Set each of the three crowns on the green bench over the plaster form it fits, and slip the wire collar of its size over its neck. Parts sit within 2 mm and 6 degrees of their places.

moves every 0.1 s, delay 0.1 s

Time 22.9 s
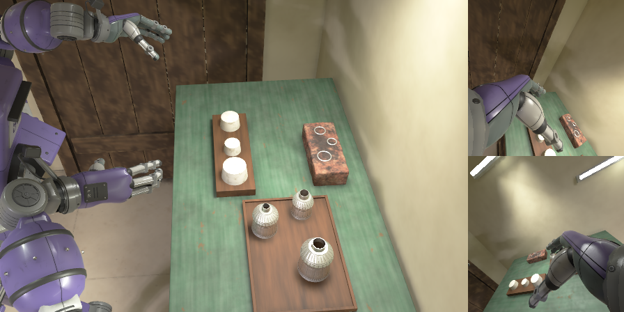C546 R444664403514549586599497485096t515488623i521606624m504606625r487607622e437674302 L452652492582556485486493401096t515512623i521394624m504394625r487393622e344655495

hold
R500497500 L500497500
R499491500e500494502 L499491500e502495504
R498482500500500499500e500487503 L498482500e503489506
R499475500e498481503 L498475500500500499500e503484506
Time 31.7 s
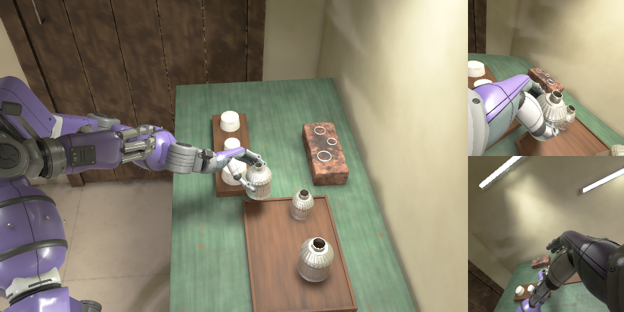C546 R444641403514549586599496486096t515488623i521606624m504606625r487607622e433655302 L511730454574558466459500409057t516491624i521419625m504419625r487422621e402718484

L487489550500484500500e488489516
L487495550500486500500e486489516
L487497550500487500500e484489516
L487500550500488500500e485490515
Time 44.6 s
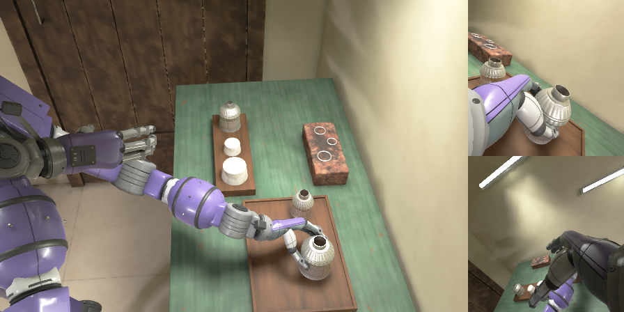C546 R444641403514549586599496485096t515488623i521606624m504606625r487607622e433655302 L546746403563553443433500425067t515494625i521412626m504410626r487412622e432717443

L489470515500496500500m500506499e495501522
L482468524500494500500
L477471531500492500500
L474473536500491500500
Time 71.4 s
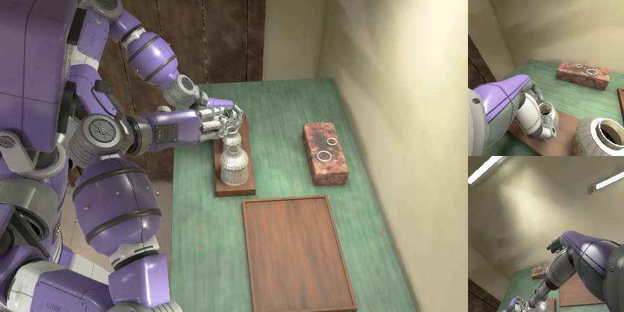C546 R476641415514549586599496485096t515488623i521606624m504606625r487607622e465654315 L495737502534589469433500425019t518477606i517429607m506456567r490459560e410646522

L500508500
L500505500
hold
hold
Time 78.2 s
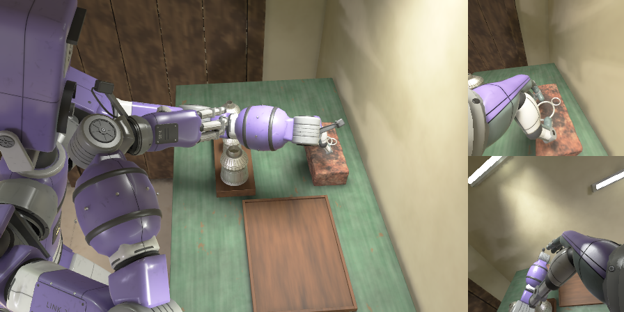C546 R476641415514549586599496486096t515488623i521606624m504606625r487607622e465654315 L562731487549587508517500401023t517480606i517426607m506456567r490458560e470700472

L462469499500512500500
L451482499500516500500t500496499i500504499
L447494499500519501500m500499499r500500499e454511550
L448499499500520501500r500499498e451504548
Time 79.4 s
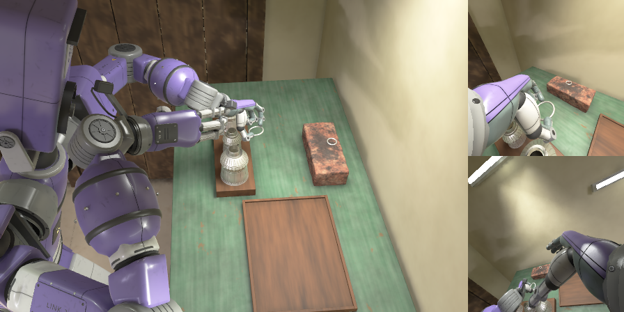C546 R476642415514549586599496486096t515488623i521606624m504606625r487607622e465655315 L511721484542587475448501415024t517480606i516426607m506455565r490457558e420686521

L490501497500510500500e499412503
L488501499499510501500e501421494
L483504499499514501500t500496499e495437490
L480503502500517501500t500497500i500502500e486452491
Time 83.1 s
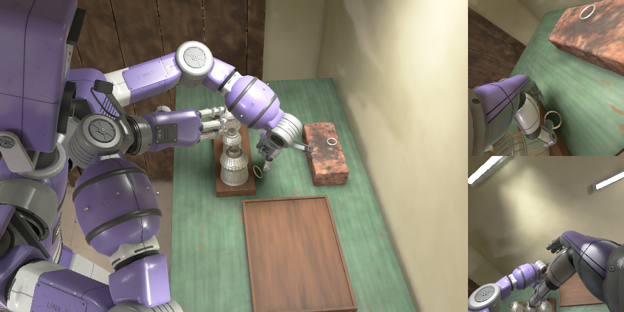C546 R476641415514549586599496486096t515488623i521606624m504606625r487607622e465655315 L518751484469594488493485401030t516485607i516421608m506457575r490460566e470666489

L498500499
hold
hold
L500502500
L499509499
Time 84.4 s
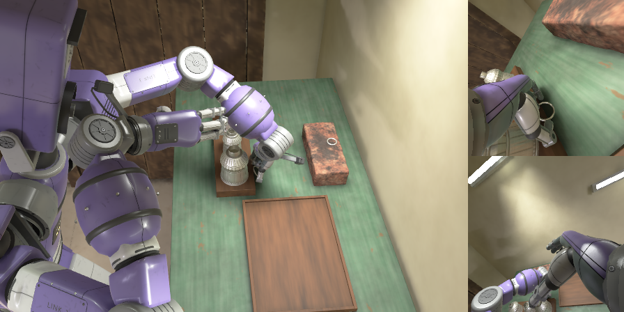C546 R476641415514549586599496485096t515488623i521606624m504606625r487607622e465655315 L514761482469594487494484401030t516485607i516421608m506457575r490460566e470670489

L498502500
hold
L500500500
hold
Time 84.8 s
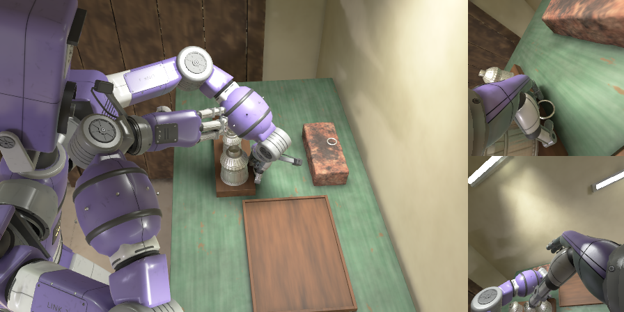C546 R476642415514549586599496485096t515488623i521606624m504606625r487607622e465655315 L513762482469594487494484401030t516485607i516421608m506457575r490460566e469670490

hold
Lt501495499i501506500
Lt501489499i501511500
Lt501490499i501511500
Lt500499500i500501499
Lt500498499i501503498m500500498r500500498
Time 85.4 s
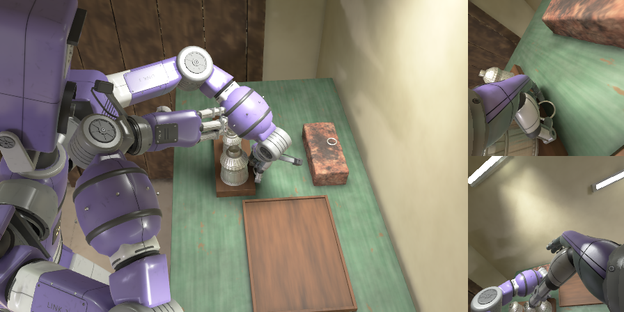C546 R476641415514549586599496485096t515488623i521606624m504606625r487607622e465655315 L513762482469594487494484401023t516480607i516427609m506457575r490460566e469670490

Lt500496498i501504497m500500497r500500497
Lm500500497
Lt500495499i500505499m500500497r500500497
Lm500500497r500500497
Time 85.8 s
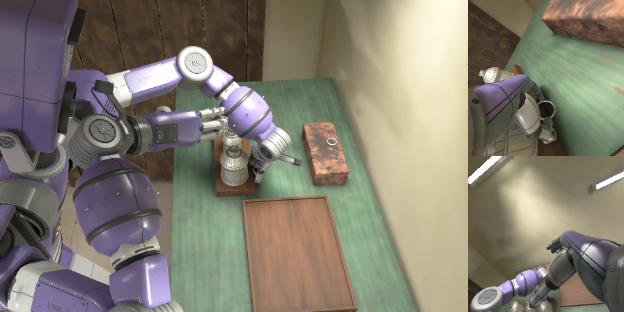C546 R476642415514549586599496485096t515488623i521606624m504606625r487607622e465655315 L513762482469594487494484401024t516480606i517426607m506457572r490459563e469670490

Lm500500497r500500497
Lm500500497r500500497
L501497500
L503492501m500500497r500499497
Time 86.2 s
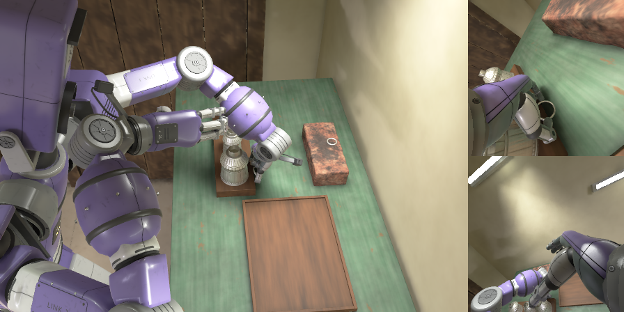C546 R476642415514549586599496485096t515488623i521606624m504606625r487607622e465655315 L513762482469594487494484401024t516480607i516427608m506456568r490459559e469670490

L506487501500501499500
L507484501499502498500t501495499i501505499m500500497
L507481502498505496500m500499498r499499499
L507477503497508493500
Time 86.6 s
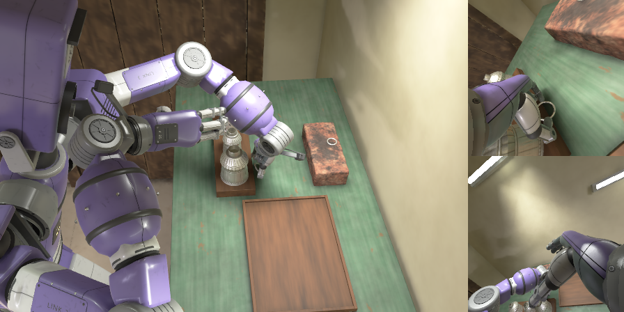C546 R476642415514549586599496485096t515488623i521606624m504606625r487607622e465655315 L515756482471595486491483402023t517480607i517427608m506456564r490458557e469667490

L507473505496510491500
L508470506495512490500
L509468507495513489500e477481523
L509467507495514488500e475483523
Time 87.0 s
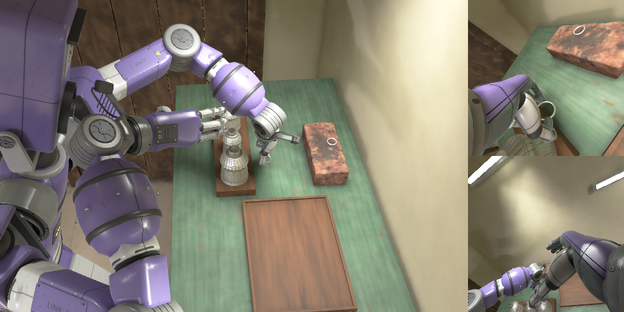C546 R476641415514549586599496486096t515488623i521606624m504606625r487607622e465655315 L519745484481597485474480406024t517480607i517427608m506456563r489458556e462660498

L509467506494514487500
L507471506494514488500
L505475506494514488500
L501480505495514488500
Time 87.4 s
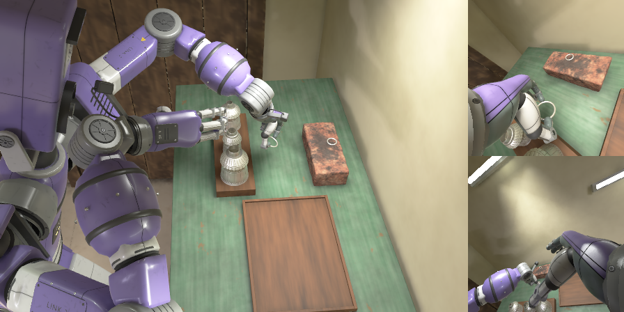C546 R476642415514549586599496486096t515488623i521606624m504606625r487607622e465655315 L523731487495598479451480415024t517480607i517427608m506456563r489458556e451655508

L497485504495514488500
L494490503494515488500t499495499m500499499r500499499
L491495503494514488500t499496499i501505498m500499500
L489498502494514488500m500500501r500500501
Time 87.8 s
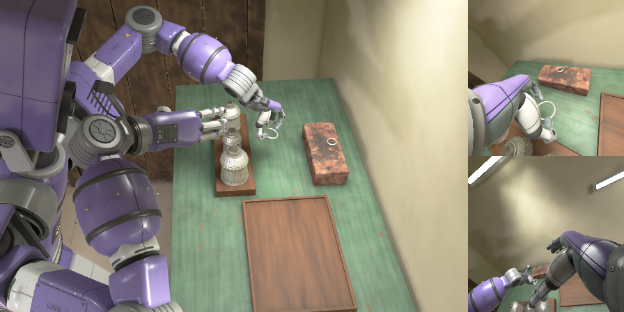C546 R476642415514549586599496486096t515488623i521606624m504606625r487607622e465655315 L522726488507596472432484429024t517480607i517427608m506455563r489457556e438657517

L487500502494514488500t500495498
L486501501494514487500
L480500500494514488500
L470500497494513489500i501506498m500500499r500500499
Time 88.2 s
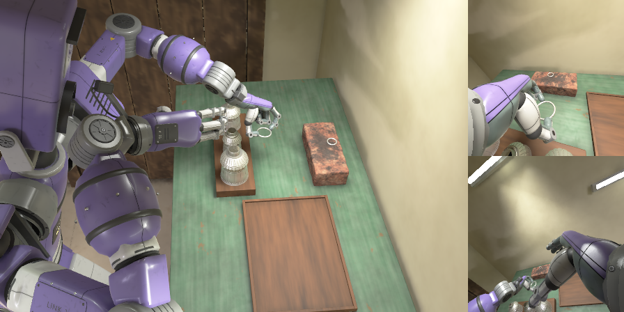C546 R476642415514549586599496486096t515488623i521606624m504606625r487607622e465655315 L517726488517591462417493445024t516480607i517427608m506455564r489457557e422665523

L460499494496511491500
L455498491497506495500e446525499
L460498491499502498500
L469500492
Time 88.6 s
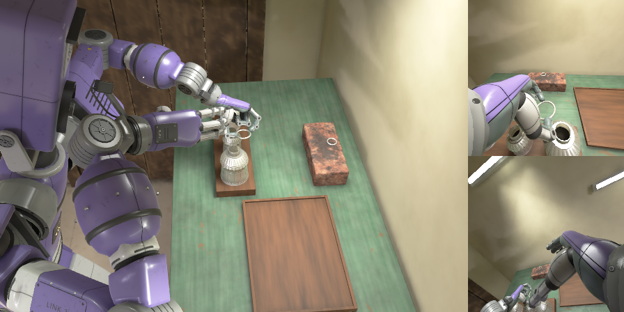C546 R476641415514549586599496486096t515488623i521606624m504606625r487607622e465655315 L500725485522587455410500456024t516480607i517427608m506455563r489457556e400677524

L480500494
L490500497t500496499i500505498
L496500499t500498500i500504499m500500502r500500502
Lm500501503r501501503
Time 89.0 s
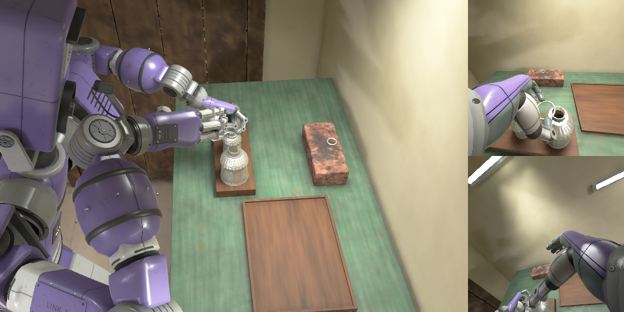C546 R476642415514549586599496486096t515488623i521606624m504606625r487607622e465655315 L493724483522587456410501456024t516480607i517427608m506455563r489457556e390681522

Lt500497499m500501503
L500500500m500500502r500501502
hold
hold
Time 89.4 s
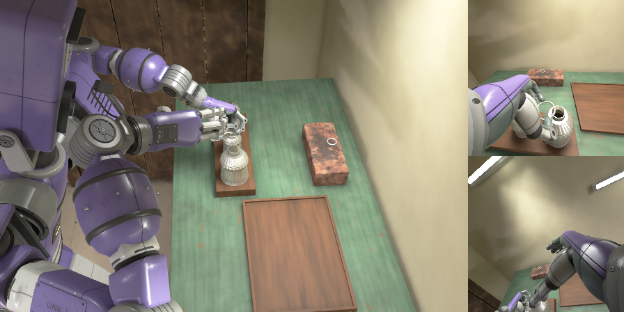C546 R476642415514549586599496485096t515488623i521606624m504606625r487607622e465655315 L493724483522587455410500456024t516480607i517427608m506456567r490459559e390681522

L503502493
L506504487501500500500
L508506483
L508507485502500501500
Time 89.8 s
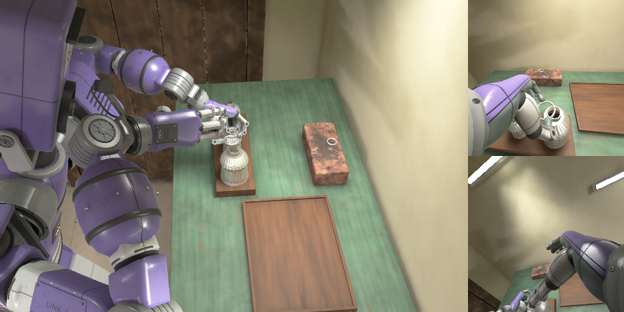C546 R476642415514549586599496485096t515488623i521606624m504606625r487607622e465655315 L495726480522587456410501456024t516480607i517427608m506456567r490459560e393681523

L505508491
L501509496
L500509499
L500508500
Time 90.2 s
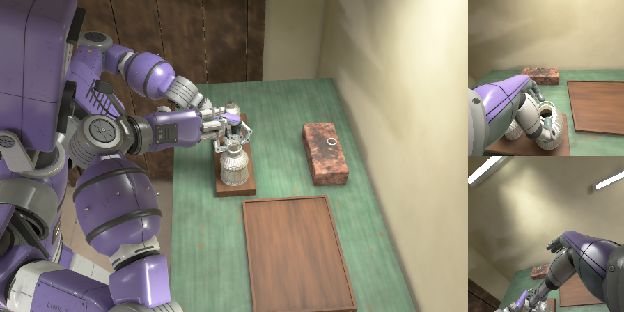C546 R476642415514549586599496485096t515488623i521606624m504606625r487607622e465655315 L496729476521588457410500456024t516480607i517427608m506456567r490459560e399679524

L500508500
L500508500
hold
hold
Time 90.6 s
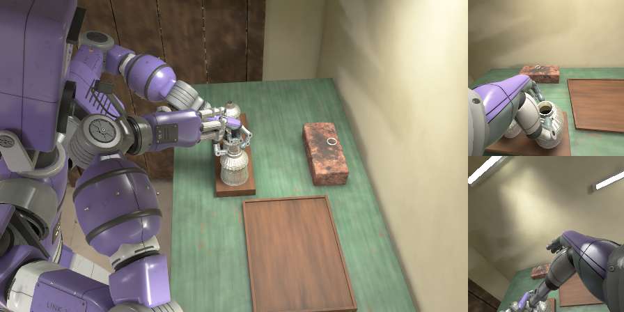C546 R476642415514549586599496485096t515488623i521606624m504606625r487607622e465655315 L496732476521588457410500456024t516480607i517427608m506456567r490459560e399679524

hold
hold
Le497510498
L500501501e493518497
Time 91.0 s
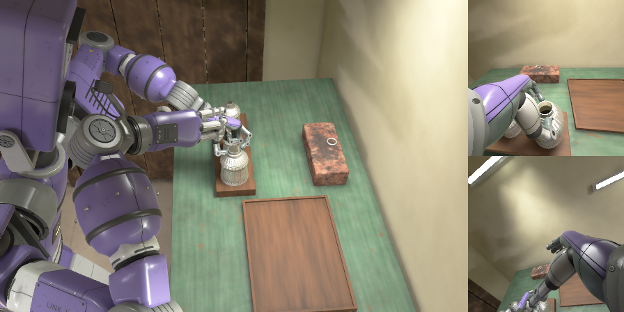C546 R476642415514549586599496485096t515488623i521606624m504606625r487607622e465655315 L496732476521588457410500456024t516480607i517427608m506456567r490459560e399679524

Le494525494
Le493527493
L500500500e493530491
Le493532489
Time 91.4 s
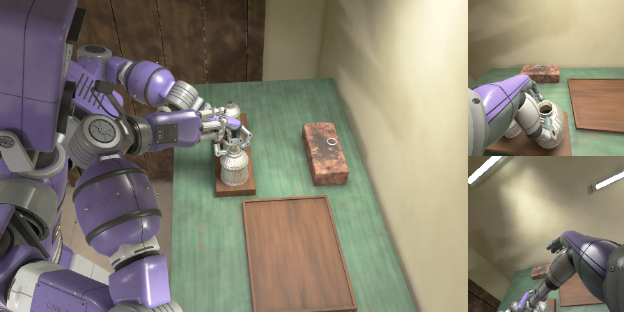C546 R476641415514549586599496485096t515488623i521606624m504606625r487607622e465655315 L496733476521588457410500456024t517480607i517427608m506456567r490459560e397688522

Le494535486
Le496535484
Le498527486
hold
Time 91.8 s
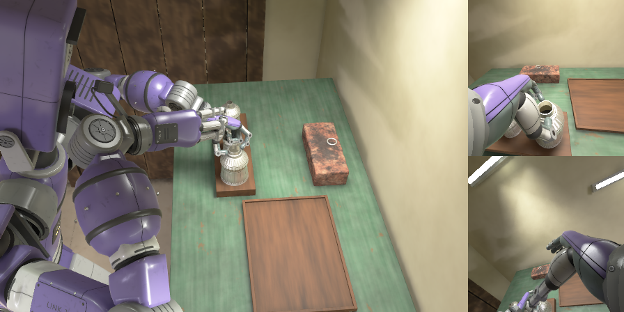C546 R476642415514549586599496485096t515488623i521606624m504606625r487607622e465655315 L496733476521588457410500457024t517480607i517427608m506456567r490459560e395702516

hold
hold
hold
L500499500500499500500t499498500i500502499m500500501
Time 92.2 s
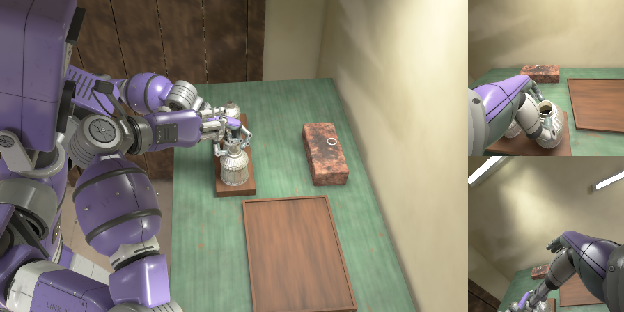C546 R476642415514549586599496485096t515488623i521606624m504606625r487607622e465655315 L496733476521588457410500457024t517480607i517427608m506456567r490459560e395705514

L500499500500498500500t500499500i500501500m500500501
L500499500500497500500t500501500i500499500m500500499
L500499500500497499500t500502500i500498500m500500499
L500499500500497500500t500503500i500497500
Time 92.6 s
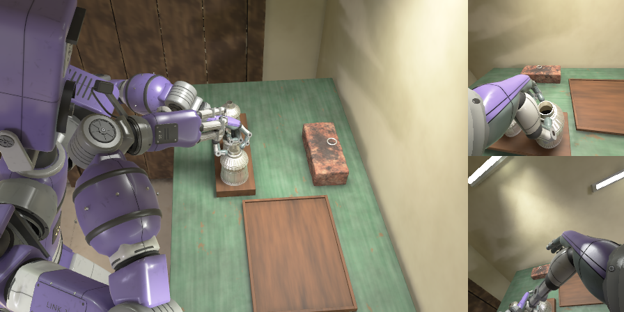C546 R476642415514549586599496485096t515488623i521606624m504606625r487607622e465655315 L496732476522588458411500454025t516481607i517426608m506456567r490459560e395705514

L500498500500498500500t499504500i499495499m500500503r500501502
L500492500m500501505r500501504
L501486501500499500500t500501500i500498500m500501505r500501505
L508484503500497500500m500500504
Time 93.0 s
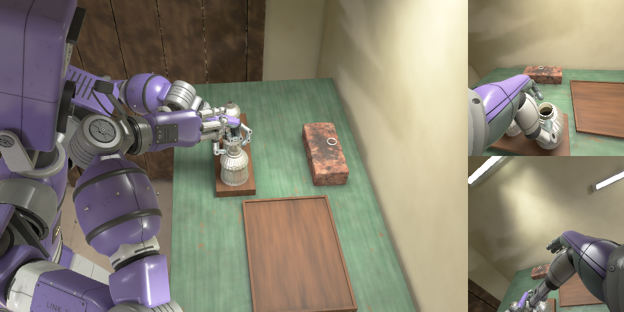C546 R476642415514549586599496485096t515488623i521606624m504606625r487607622e465655315 L496730476524588458413501452031t516485607i516421607m506456571r490460563e395706514

L517486506500495500500
L531490512499491500500r500500501
L543492516499488500500m500500501
L549494519500485499500
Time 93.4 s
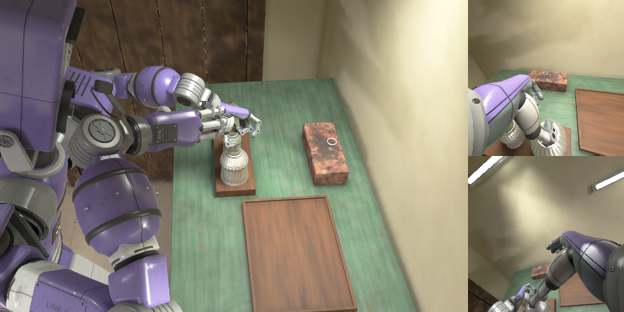C546 R476641415514549586599496485096t515488623i521606624m504606625r487607622e465655315 L506725480527588460418500443031t516485607i516421608m506456574r490460566e403702516

L552496522500484499500
L552498522500484499500
L554500521500484499500
L554503520500484499500
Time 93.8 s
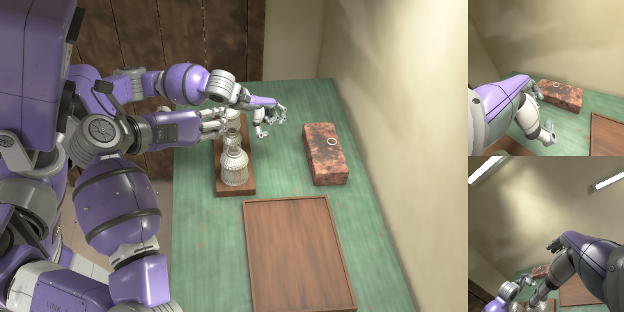C546 R476641415515549586599496485096t515488623i521606624m504606625r487607622e465655315 L528723489536587467432500426031t516485607i516421608m506456574r490460566e422700515

L552507519500484499500
L551513518500484499500
L551519517500484499500
L547524515500486499500
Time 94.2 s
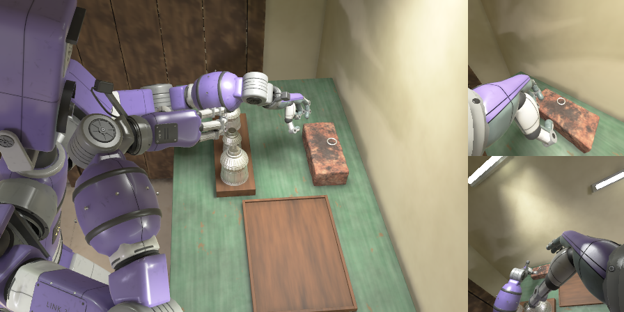C546 R476641415515549586599496485096t515488623i521606624m504606625r487607622e465655315 L550727498542587475451499413031t516485607i516421608m506456574r490460566e442706502

L540526513501488499500
L530523510501490499500
L519517506501493499500
L511510503
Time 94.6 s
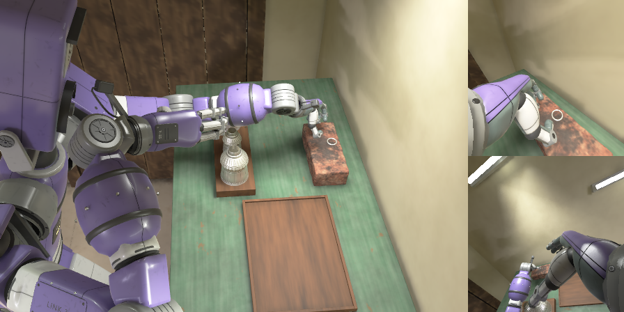C546 R476642415515549586599496485096t515488623i521606624m504606625r487607622e465655315 L565736504546587482465499406031t516485607i516421608m506456574r490460566e457705489

L506506501
hold
L501502500
hold
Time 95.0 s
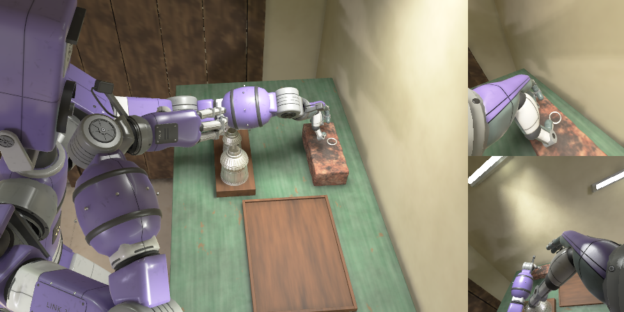C546 R476642415514549586599496485096t515488623i521606624m504606625r487607622e465655315 L567738504547587483466500406031t516485607i516421608m506456574r490460566e460704486

L500500500
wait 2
L504505498t500497500i500503500
L509511497t500495499i500505499
L512516495
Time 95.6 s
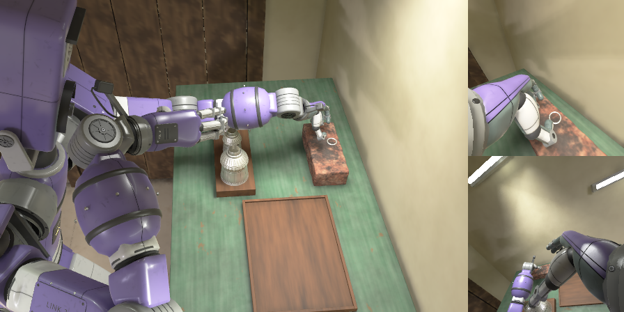C546 R476641415514549586599496485096t515488623i521606624m504606625r487607622e465655315 L568739504547587483466500406030t516484607i516422608m506456574r490460566e461704485

L512517495500499500500t500499499
L510514496t500497499i500503499m500500498r500499498
L506511498t500501500i500500501m500501500r501500500
L502508499t500499500i500502500m500500499
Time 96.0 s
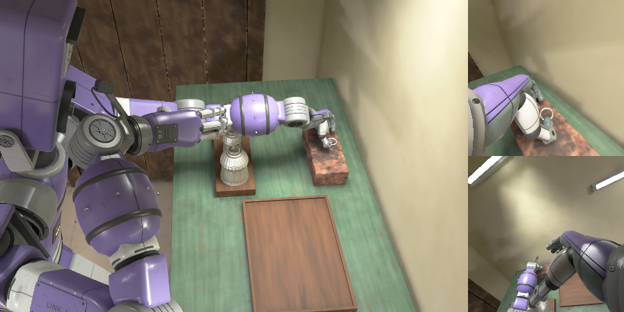C546 R476642415514549586599496485096t515488623i521606624m504606625r487607622e465655315 L573745502547587483467500406023t516480606i517427607m506456574r490460565e466702479

L501508500i500500501m500500501r500500501
L500508500i500502500
L500507500i500499500
L500505500
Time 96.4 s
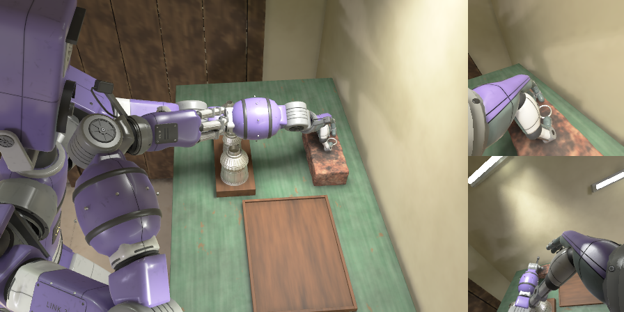C546 R476642415514549586599496485096t515488623i521606624m504606625r487607622e465655315 L573749502547587483467500406021t516479606i517428608m506457574r490460566e467701477

Li500499500
Lt501500501
hold
Lt501498501i500502501
Lt501492501i501508501
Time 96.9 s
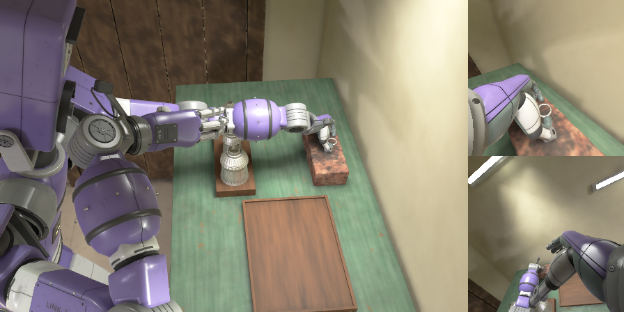C546 R476642415514549586599496485096t515488623i521606624m504606625r487607622e465655315 L573750502547587483467500406021t517479606i517428607m506457574r490460566e467701476

Lt500488500i501512500
Lt499497500i500501500
Lt499498498i500502498m500500498r500500498
Lm500500497r500500497
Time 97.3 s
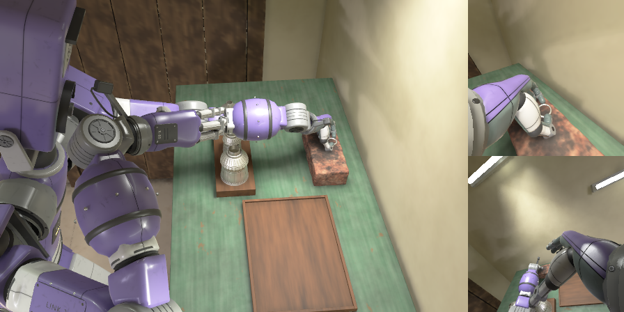C546 R476642415514549586599496485096t515488623i521606624m504606625r487607622e465655315 L573749502547586483467500406014t518474607i517432608m506457574r490459566e467701476

Lt500497498i501504498m500500497r500500497
Lt500496499m500500497r500500497
Lm500500497r500500497
hold
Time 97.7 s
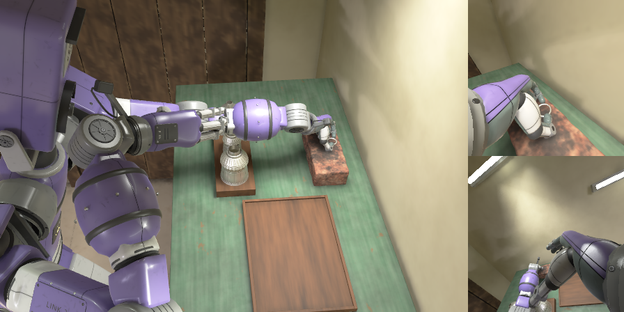C546 R476642415514549586599496485096t515488623i521606624m504606625r487607622e465655315 L573750502547587484467500406014t518474606i517432607m506456570r490459562e468701476

Lm500500497r500499497
L500500500
L499495500i500504499m500500497r500499498
L499489501t499497499m500499498r500499499
L497484502t500498499i500502499m500499500
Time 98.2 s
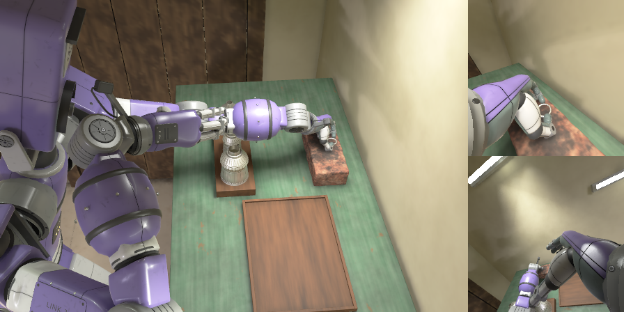C546 R476642415514549586599496485096t515488623i521606624m504606625r487607622e465655315 L573749502547587483467500406014t518474606i517432607m506456566r490458558e467701477

L493481503r500500501
L483478506m500500502r500501502
L474474509500499500500r500501502e475509532
L465469513
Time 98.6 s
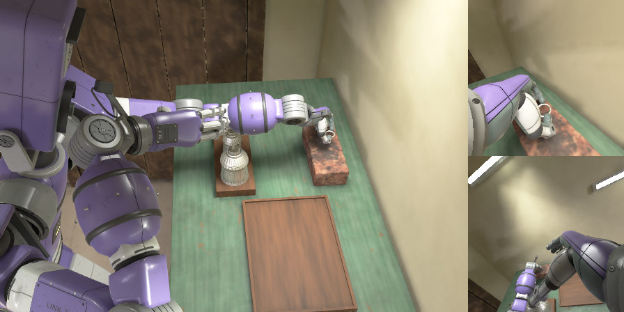C546 R476642415514549586599496486096t515488623i521606624m504606625r487607622e465655315 L570741504547587484467500405015t518474606i517432607m506456566r490458559e463704482

L460468515499498500500i501503499
L454471517t500497499
L452478517500498501500i501504499m500500499r500500499
L449486519500498501500t500496499r500499499
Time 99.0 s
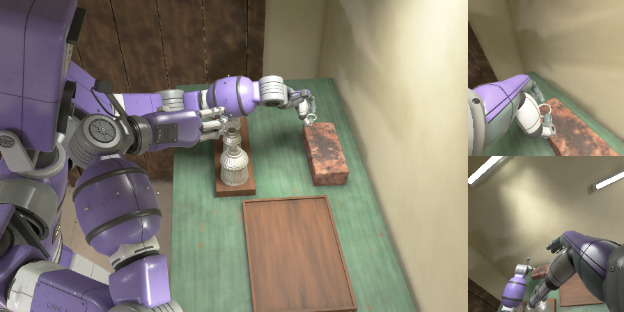C546 R476641415514549586599496486096t515488623i521606624m504606625r487607622e465655315 L553729509548586485470500405015t518474606i518432607m506456567r490459560e449706497

L447493520499498501500m500500498r500499498e452492534
L446497520499498501500e448487534
L447499519500498501500
L448501519500498501500
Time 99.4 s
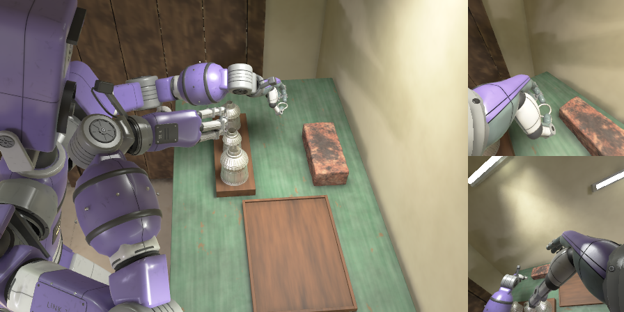C546 R476642415514549586599496486096t515488623i521606624m504606625r487607622e465655315 L532725517548586487473500404015t517474606i518432608m506456565r490458558e429703511

L450501518499498500500
L449503518499498500500
L448504519500498501500
L450504520500497501500
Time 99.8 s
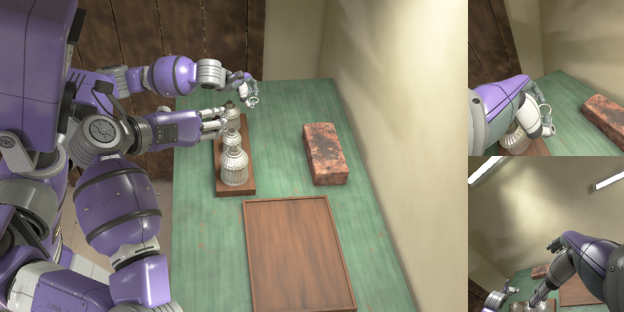C546 R476641415514549586599496486096t515488623i521606624m504606625r487607622e465655315 L510725525549586488476500403015t517474606i518432608m506456565r490458558e407701517

L452504519
L462504515500498501500
L474503510
L485502506500499500500
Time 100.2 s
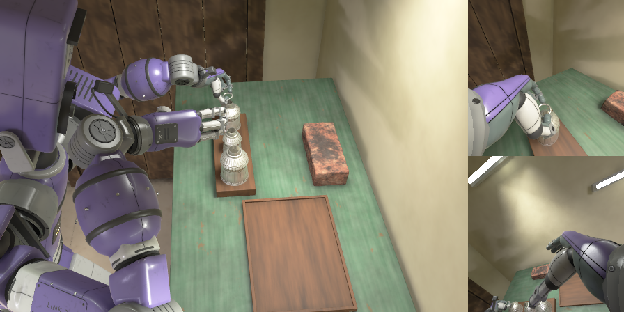C546 R476641415514549586599496486096t515488623i521606624m504606625r487607622e465655315 L491727531549587489478500402015t517474606i518432608m506456565r490458558e390709511

L493501503500499500500t501498499i500503499
L497501502m500500501r500500501
Lm500500502r500501502
hold
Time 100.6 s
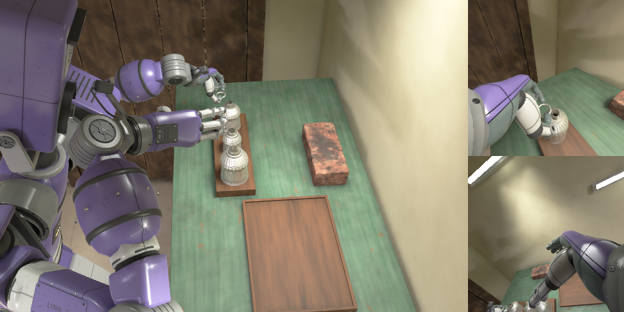C546 R476642415514549586599496485096t515488623i521606624m504606625r487607622e465655315 L487727533549587490479500402015t518474606i517432608m506456565r490458558e386710509

Lm500500502
hold
hold
L507503499500500501500e506494505
L514506497501500502500
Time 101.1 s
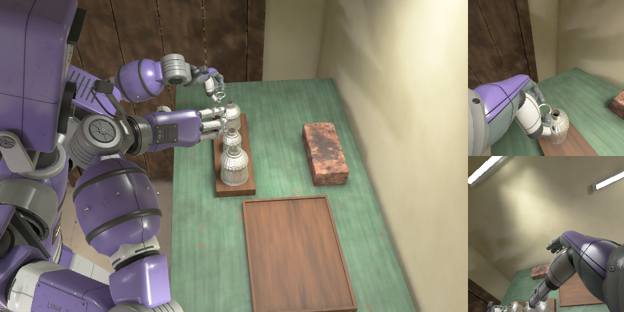C546 R476642415514549586599496485096t515488623i521606624m504606625r487607622e465655315 L487727533549587490480500402015t518474606i517432608m506456568r490459559e386710509

L517508496501500502500
L514509497501500502500
L508509498
L503509499
